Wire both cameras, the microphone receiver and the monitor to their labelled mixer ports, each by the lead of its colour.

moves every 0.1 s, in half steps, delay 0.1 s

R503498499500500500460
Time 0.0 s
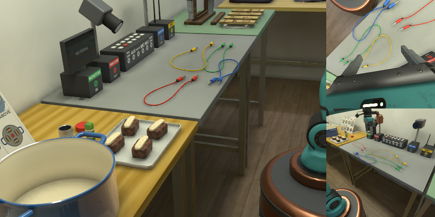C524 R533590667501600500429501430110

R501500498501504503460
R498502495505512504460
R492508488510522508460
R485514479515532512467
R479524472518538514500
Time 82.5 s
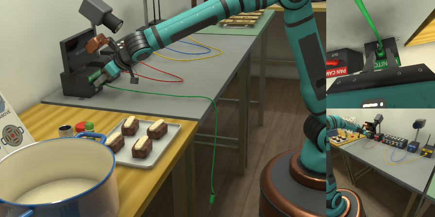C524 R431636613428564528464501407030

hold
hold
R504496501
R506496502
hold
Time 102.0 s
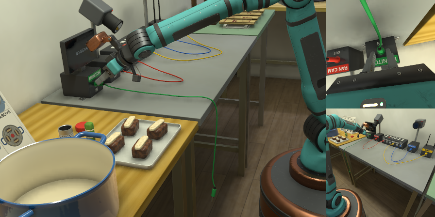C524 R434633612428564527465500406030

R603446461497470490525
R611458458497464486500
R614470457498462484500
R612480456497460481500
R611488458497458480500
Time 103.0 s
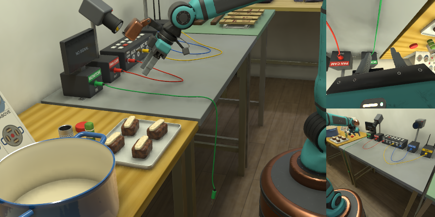C524 R478621596441580490517501401055

R601498462507460477500
R598498464510460476500
R598500464510460476500
R598502464511460477500
R596504465513460477500
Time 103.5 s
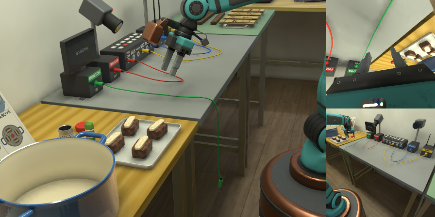C524 R499621587460589480546501411055

R595504467515460478500
R593506466518462477500
R593506466518462477500
R592508468519462480500
R590512469521462480500
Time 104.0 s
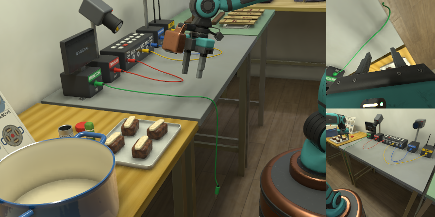C524 R519622580481596482570501429055

R587516470523462481500
R583520470524462482500
R580522471526464482500
R575528474527464485500
R570534474529464488500
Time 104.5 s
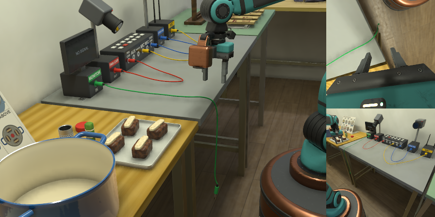C524 R537626573497600495588500452055

R563542476529464488500
R556546477530466490500
R551554479530466490500
R544562481531468493500
R538568485533468494500
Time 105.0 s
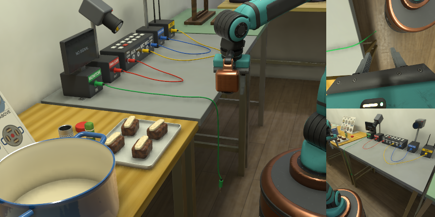C524 R551635568504598518597501477055

R531576487532468495500
R524582488534468496500
R517588490533468498500
R509596493534468501500
R501602498532470502500
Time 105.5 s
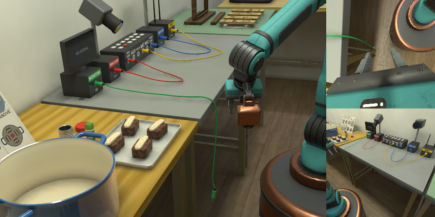C524 R557652565500591542600500501055

R490608503530470505500
R480612507530472505500
R469616513528474507500
R458616518524478505500
R453606522517484505500
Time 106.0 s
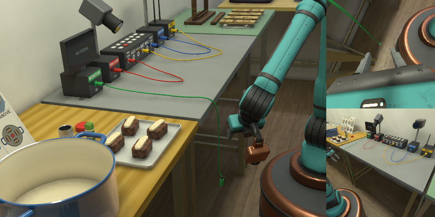C524 R554676566486578561597500523055

R452590524513488505500
R460564521
R473540515503496503500
R486518509
hold
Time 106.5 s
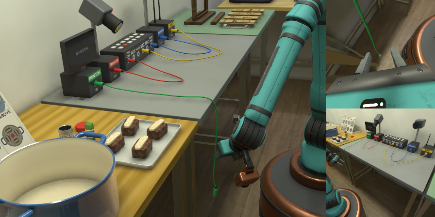C524 R544695570478571567595500531055

R500498500500498500500
hold
hold
hold
hold
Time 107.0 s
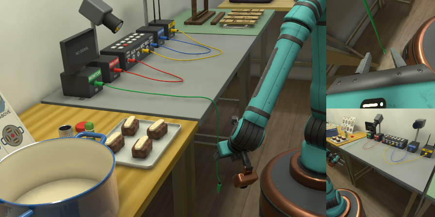C524 R543696571477571567595500532055

hold
hold
hold
hold
hold
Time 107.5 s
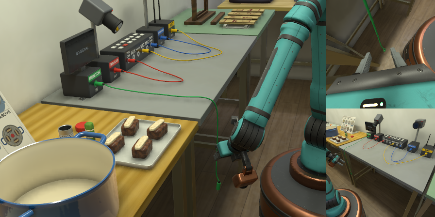C524 R543696571477571567595500532055

hold
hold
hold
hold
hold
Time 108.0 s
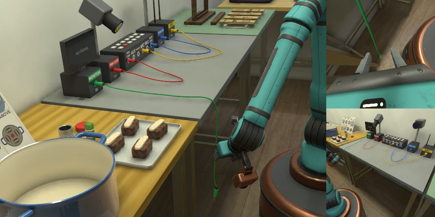C524 R543696571477571567595500532055

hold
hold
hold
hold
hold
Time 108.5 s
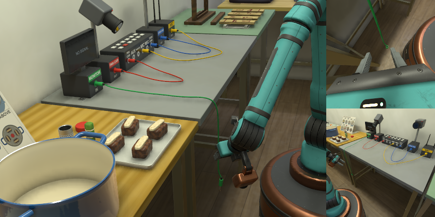C524 R543696571477571567595500532055

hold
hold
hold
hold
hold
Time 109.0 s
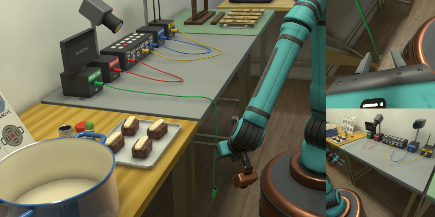C524 R543696571477571567595500532055

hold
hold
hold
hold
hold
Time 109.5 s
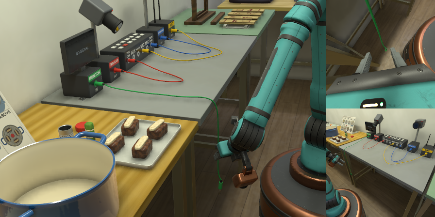C524 R543696571477571567595500532055

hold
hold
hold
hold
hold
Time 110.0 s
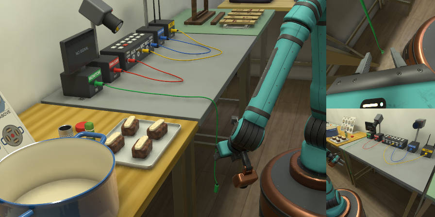C524 R543696571477571567595500532055

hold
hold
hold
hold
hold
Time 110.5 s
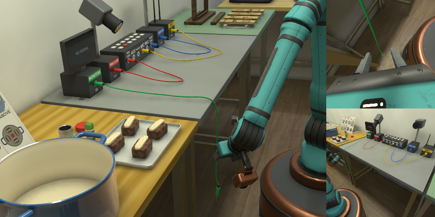C524 R543696571477571567595500532055

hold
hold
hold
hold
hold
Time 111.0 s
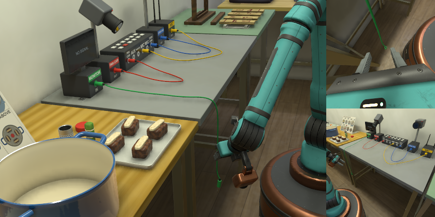C524 R543696571477571567595500532055

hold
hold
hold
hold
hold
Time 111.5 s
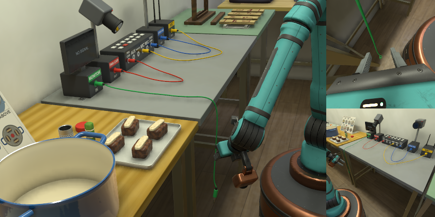C524 R543696571477571567595500532055

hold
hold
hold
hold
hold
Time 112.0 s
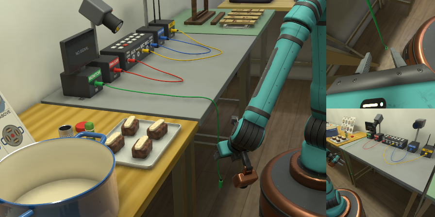C524 R543696571477571567595500532055

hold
R502498512500496500500
R500500526499492502500
R493502545499490502500
R484506556501490503500
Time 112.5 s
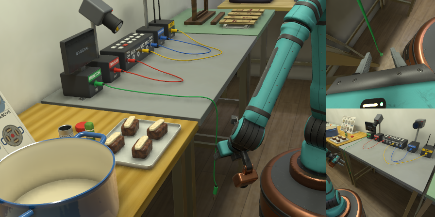C524 R543696572476571566594500534055

R477512564502490501500
R475516563500492500460
R479520552500494500460
R486524535500498500465
R496530520
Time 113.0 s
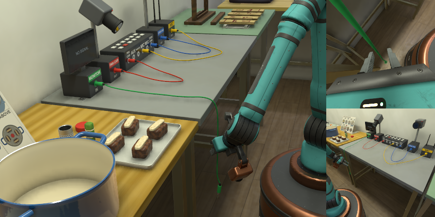C524 R538699585472571565592500540027

R506534513
R515534510
R519534507
R519534505
R519534505
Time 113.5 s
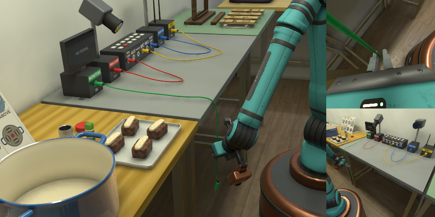C524 R539707588471570565592500540014

R516534502
R513534499
R510534497
R508534497
R502532494
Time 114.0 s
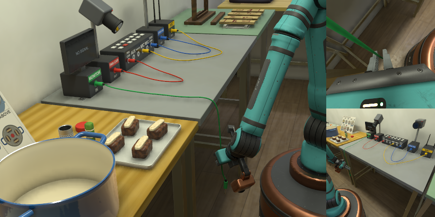C524 R542715589471570565592500540014

R498532493
R495532491
R495530491
R493528491
R494524489
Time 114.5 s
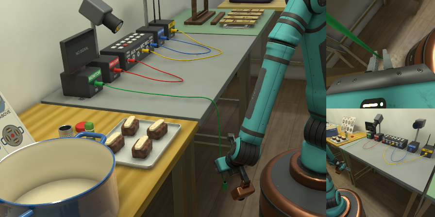C524 R541722587471570565592500540014

R495520491
R497514492
hold
R501502498
hold
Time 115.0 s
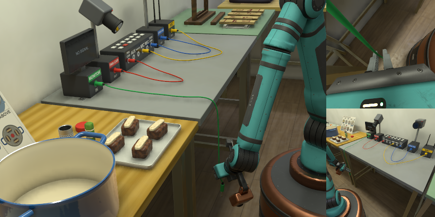C524 R540727586471571565592500540014

hold
hold
hold
R500498500
hold
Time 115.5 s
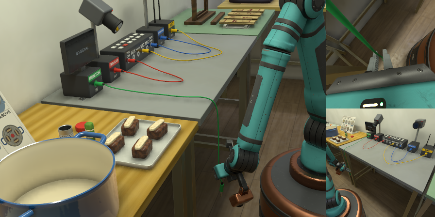C524 R540727586471571565592500540014

hold
hold
hold
hold
hold
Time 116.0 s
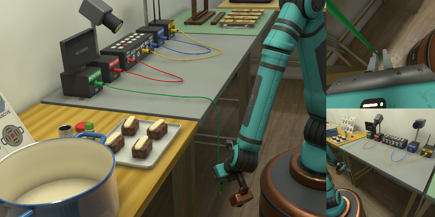C524 R540727586471571565591500540014

hold
hold
hold
R503502499499500502519
R503506497
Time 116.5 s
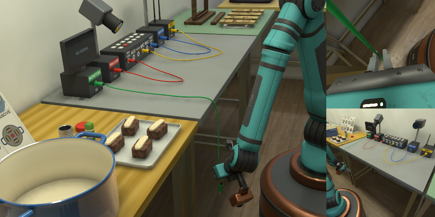C524 R540727586471571565592500540014

R505516493
R506526491
R506538490
R506546491
R505544493
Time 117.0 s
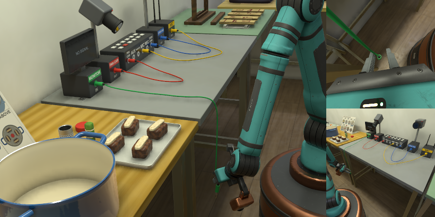C524 R541731584471570565592501540033

R503536497
R503522499
hold
hold
R502498501500500500467
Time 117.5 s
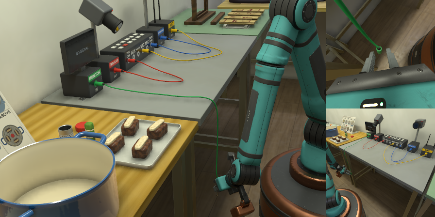C524 R541739583471570565592501540033

hold
hold
hold
hold
hold
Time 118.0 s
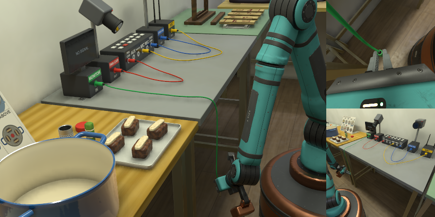C524 R541739583471570565592501540013

hold
R507488494498500499500
R512478485494500498500
R524456473489500496500
R533434461483500493500
R542410454478502491500
R544392453474504490500
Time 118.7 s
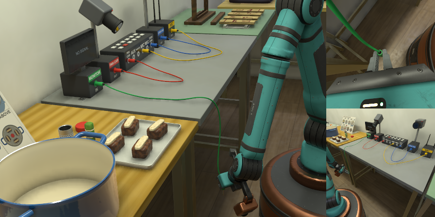C524 R544733580473575561591501540013

R543382457471506486500
R539378462469508486500
R535374466468508487500
R530372473468510487500
R528370479466510489500
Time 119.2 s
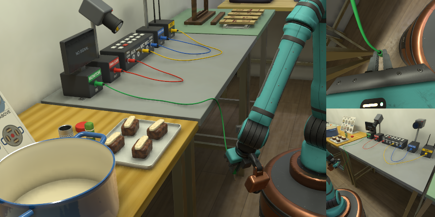C524 R553709571482588544593501537013

R524370484466512489500
R522372487464512488500
R519372490464512488500
R517372494463514490500
R516374498463514490500
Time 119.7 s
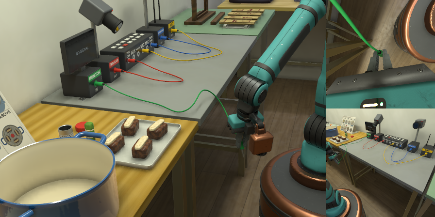C524 R558681567493598520596501529013

R512374503462516492500
R510378506462518492500
R506382513462520493500
R503388519463522496500
R500396526463524496500
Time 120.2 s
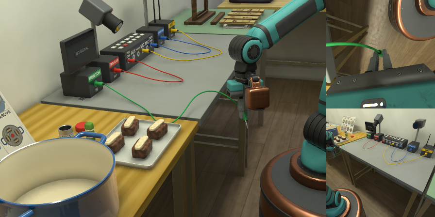C524 R560654568501600492599500516013

R496402533464526499500
R491412539464528499500
R488420547467530502500
R484430556469532503500
R480436561471534503500
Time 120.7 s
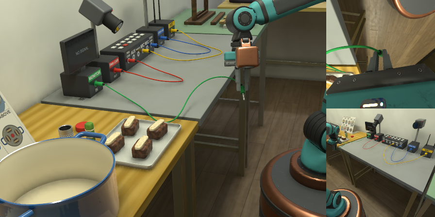C524 R559634575498593464600500496013

R475444568473536504500
R474452571474536507500
R471462579477538508500
R469468583479540509500
R466476586482542508500
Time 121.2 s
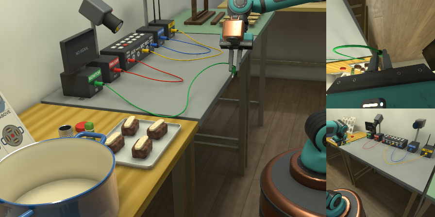C524 R554622590483583447595500470013

R464480587484542509500
R462486590487542510500
R461490592490544509500
R461496594493546508500
R460500596493546508500
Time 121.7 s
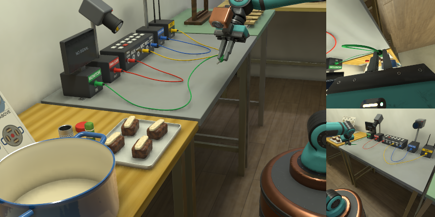C524 R546617609461574446581500442013

R460504596494546509500
R460506596495544507500
R461508588498542506500
R465508578499538504500
R475508559501530503500
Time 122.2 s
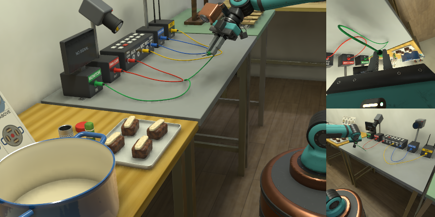C524 R537618630441569458558500418013

R484506541501520503500
hold
R497500507
R500498500
hold
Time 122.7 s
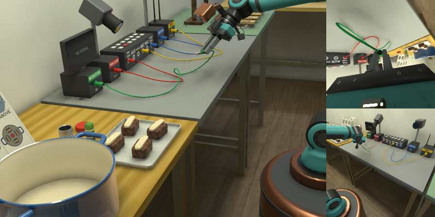C524 R533619639435568467545500411013

hold
hold
hold
hold
R501500496
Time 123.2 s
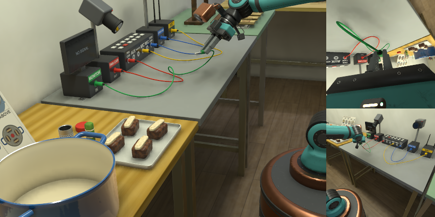C524 R533619639435568467546501411013

hold
hold
hold
R497496507500504500500
R493498519500510500500
R483498538500520500500
